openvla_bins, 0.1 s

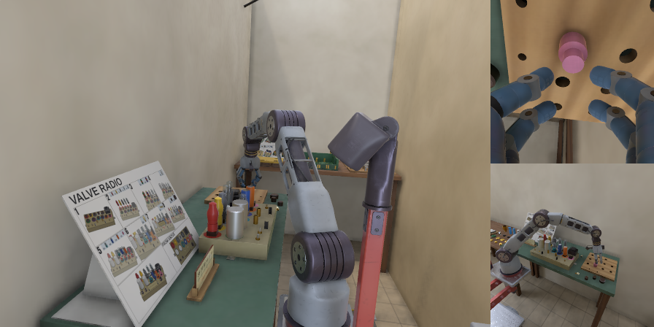R 15 92 1515, -7 88 47, -99 -2 -10, 32, tips 19 -24 147, 18 24 147, -18 24 147, -18 -25 146. Base. Camera 426, 4 -98 -18

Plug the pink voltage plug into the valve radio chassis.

127 132 128 129 128 128 65 128 128 128 128 128 128 128 128 128 128 128 128 128 128 128
